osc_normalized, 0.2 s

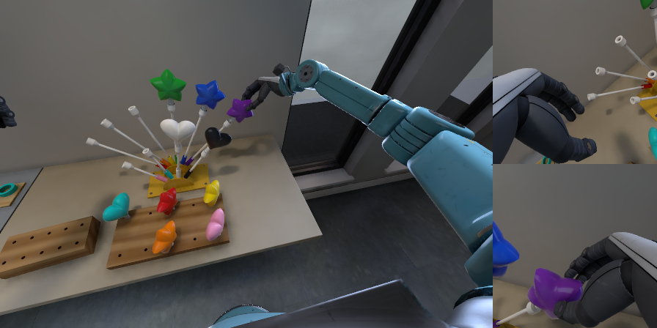R 680 -150 295, 3 71 -71, 100 -1 3, 30, tips 15 24 124, 23 68 125, 6 68 125. L 488 360 421, 0 -1 -100, -100 0 0, 36, tips 15 -22 125, 24 -72 125, 6 -73 125. Base. Head -13 48. Camera 124 -18 626, 65 -15 -74, -23 -97 0

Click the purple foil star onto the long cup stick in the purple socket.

[0.000, 0.021, -0.021, 0.000, 0.000, 0.000, 0.70, 0.000, 0.000, 0.000, 0.000, 0.000, 0.000, 0.000, 0.000, 0.000, 0.000, 0.000, 0.000, 0.000, 0.000, 0.000, 0.26, 0.000, 0.000, 0.000, 0.000, 0.000, 0.000, 0.000, 0.000, 0.000, 0.000, 0.000, 0.000, 0.000, 0.000]
